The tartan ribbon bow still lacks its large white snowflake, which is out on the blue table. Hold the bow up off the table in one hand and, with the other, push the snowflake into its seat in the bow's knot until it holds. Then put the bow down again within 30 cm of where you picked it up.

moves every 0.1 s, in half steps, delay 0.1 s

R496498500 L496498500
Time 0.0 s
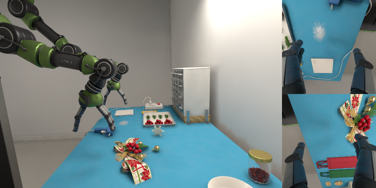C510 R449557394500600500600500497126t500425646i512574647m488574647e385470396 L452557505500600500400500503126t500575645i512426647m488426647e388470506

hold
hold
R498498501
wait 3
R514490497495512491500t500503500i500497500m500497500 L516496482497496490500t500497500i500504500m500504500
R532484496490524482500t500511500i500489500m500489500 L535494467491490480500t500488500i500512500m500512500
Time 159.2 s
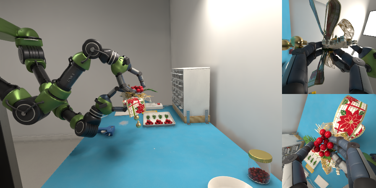C510 R490524414545589496426535443041t500453645i512509646m488512648e386536402 L484531418596473512472405512026t500520645i512478646m488477646e373536464

L496496502506500506500
L496496502506500506500
L497496504505500504500
hold
hold
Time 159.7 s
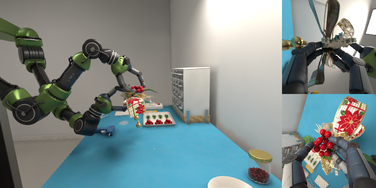C510 R490524414545589496426535443041t500453645i512509646m488512648e387536402 L484531418597477511476403509025t500520644i512478647m488477646e371539465

hold
hold
hold
hold
hold
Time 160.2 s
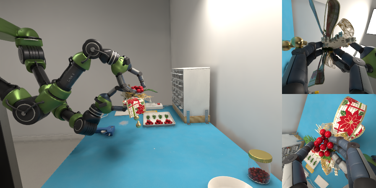C510 R490524414544590496426535443041t500453645i512509646m488512648e387536402 L484531418597477511476403508025t500520644i512478647m488477646e371539466

Lt500480492i500518494m500518494
Lt500478490i500520493m500519493
Lm500520493
hold
hold
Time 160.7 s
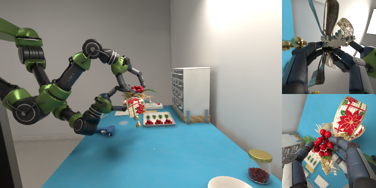C510 R490524414544590496426535443041t500452645i512509646m488512648e387536402 L484531418597477511476403508022t500518643i512478646m488479646e371539466

hold
hold
hold
hold
hold
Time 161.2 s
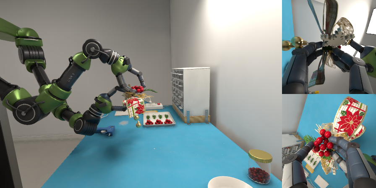C510 R490524414544590496426535443041t500452645i512509646m488511648e387536402 L484531418597477511476403508022t500517643i512478646m488480646e371539466

hold
hold
hold
hold
hold
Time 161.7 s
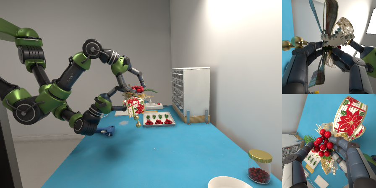C510 R490524414544590496426535443041t500452645i512509646m488511648e387536402 L484531418597477511476403508022t500517643i512478646m488480646e371539466

hold
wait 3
Lt500482492i500519493m500517494
Lt500489497i500512496m500511497
Lt500502501i500502499m500501500
L496498502t500508502i500497500m500496500
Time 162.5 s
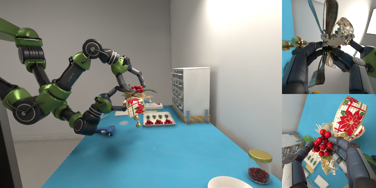C510 R490524414544590496426535443041t500452645i512508646m488511648e387536402 L484531418597477511476403508022t500518643i512478647m488479646e371539466

Lt500509502i500496500m500495500
R496498502500500500500 Lt500508502m500496500
Lt500504501m500497500
Lt500504501m500499500
Li500501500
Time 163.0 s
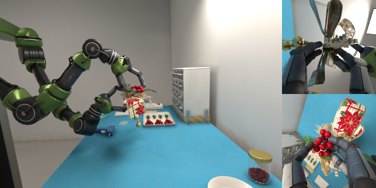C510 R490524414544590496425535443041t500452646i512509646m488511647e387536402 L484532418597477511476403508034t500526645i512474647m488474646e370539466

Li500501500m500501500
hold
hold
hold
Lt500496500i500505500m500504500
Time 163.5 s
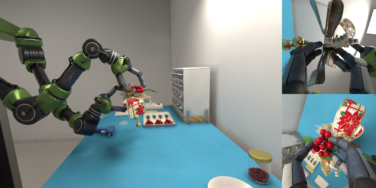C510 R490524414544590496425534443041t500452645i512509646m488511647e387536402 L484532418597477511476403508035t500526646i512475647m488475646e370539466

Lt500495500
Lt500495500i500505500m500504500
Lt500495500i500500499m500504500
Lt500499500i500499500m500505500
Lt500500499
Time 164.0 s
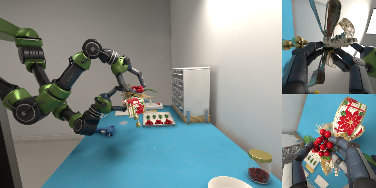C510 R490524414544590496425535443041t500452645i512509646m488511648e387536402 L484531418597477511476403508027t500522646i512477647m488478647e370539466

Lt500495498i500504499m500503499
Lt500487495i500510497m500509497
Lt500479492i500517495m500515495
Lt500480492i500517495m500515495
Lt500484494i500514496m500512496
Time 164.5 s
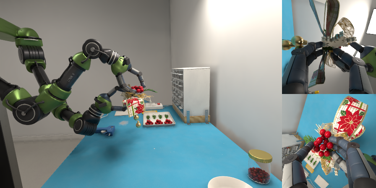C510 R490524414544590496425535443041t500452646i512508646m488511648e387536402 L484531418597477511476403508023t500519644i512478646m488480646e370539466

Lt500483493i500516495m500514495
Lt500482492i500517494m500515494
hold
Lt500482492i500518494
R498498501 Lt500480491i500520493m500517493
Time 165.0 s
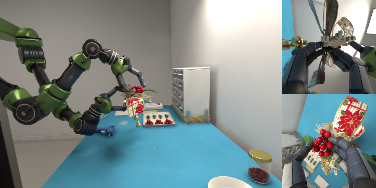C510 R490524414544590496425534443041t500452646i512508646m488511648e387536402 L484531418597477511476403508022t500517643i512478647m488480646e370539466

Lt500479491
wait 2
Lt500480491
Lt500484493i500517494m500514495
Lt500495498i500508497m500506498
Lt500506502i500499500m500497500
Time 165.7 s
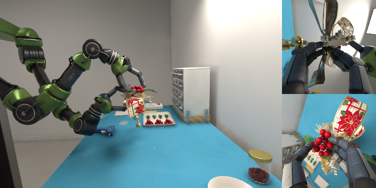C510 R490524414544590496425535443041t500452646i512508646m488511648e387536402 L484531418597477511476403508021t500517643i512478647m488480646e371539466

Lt500509502i500497500m500495500
Lt500509502i500497500m500494501
Lt500507501
Lt500504501i500499500m500499500
hold
